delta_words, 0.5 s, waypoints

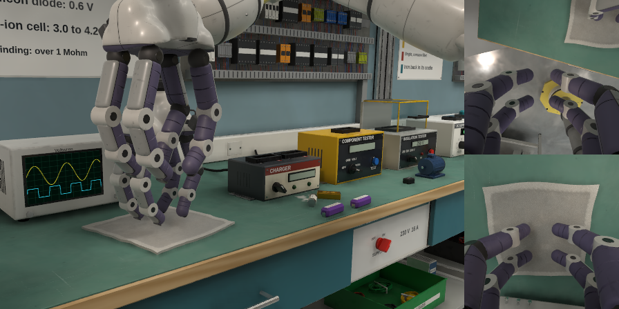R -144 261 907, 1 100 0, -62 0 -79, 40, tips 29 -33 235, 29 32 235, -29 32 235, -29 -32 235. L -99 117 646, 0 100 0, 56 0 83, 31, tips 29 28 235, 29 -28 235, -29 -28 235, -29 28 235. Camera 1103, 0 16 99, 100 -1 0

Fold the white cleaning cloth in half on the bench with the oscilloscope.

R left 1 down 17 away 1 tipleft 1 open 1t500500500i500500500m500500500r500500500 L right 0 open 1t500500500i500500500m500500500r500500500
